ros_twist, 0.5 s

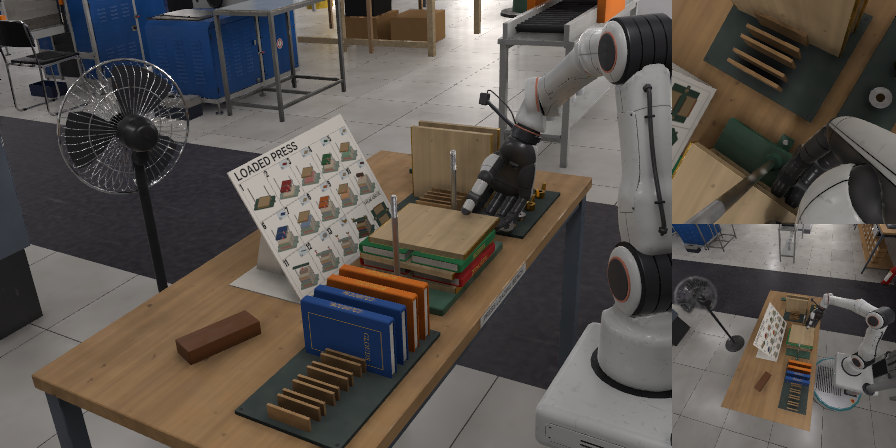R 489 -236 93, 24 83 -50, 19 -55 -82, 25, tips 22 43 176, 30 90 178, 6 89 178, -18 89 173, -39 91 155. Base. Camera -136 1120 762, 53 -74 -41, -83 -56 -8

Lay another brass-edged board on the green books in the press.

twist: {linear: {x: 0.004, y: -0.020, z: 0.025}, angular: {x: -0.07, y: 0.38, z: 0.26}}
gripper: {position: 0.022}
thumb: {thumb_x: 0.000, thumb_y: 0.000, thumb_z: 0.000}
index: {index_x: 0.001, index_y: -0.002, index_z: -0.001}
middle: {middle_x: 0.000, middle_y: -0.002, middle_z: -0.002}
ring: {ring_x: 0.000, ring_y: 0.000, ring_z: 0.000}
little: {little_x: 0.000, little_y: 0.000, little_z: 0.000}
cmd_vel: {linear: {x: 0.000, y: 0.000}, angular: {z: 0.000}}
